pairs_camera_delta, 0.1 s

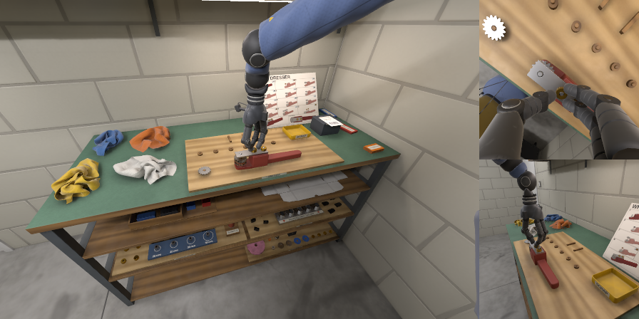R 55 -58 739, 0 79 61, 60 -49 64, 11, tips 0 -16 176, 15 17 178, -15 17 178. Camera 511, 0 -80 -60

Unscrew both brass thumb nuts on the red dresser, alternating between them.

position x=+1 y=-4 z=-1 rotation rx=-0.1 ry=+20.5 rz=+15.6 grip=+8 thumb thumb_x=+0 thumb_y=-5 thumb_z=+0 index index_x=+0 index_y=+3 index_z=+0 middle middle_x=+0 middle_y=+3 middle_z=+0
